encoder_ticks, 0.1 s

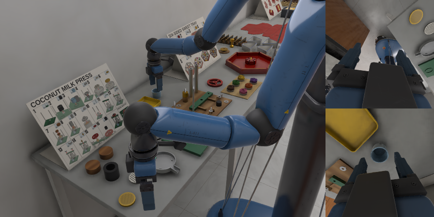R joints 44 26 55 0 -80 -68, 437 -562 70, 0 0 -100, 41 -91 0, 73. L joints 10 11 102 0 -113 -10, 484 284 212, 0 0 -100, 0 -100 0, 94. Torso joints 831. Base. Camera 448 806 788, -2 -84 -54, -100 6 -6
2551,2339,2670,2049,1136,1270,73,2157,2168,3214,2048,762,1938,94,831,0,0,2048

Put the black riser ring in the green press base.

2549,2353,2614,2049,1177,1271,73,2157,2168,3214,2047,762,1938,94,831,0,0,2048
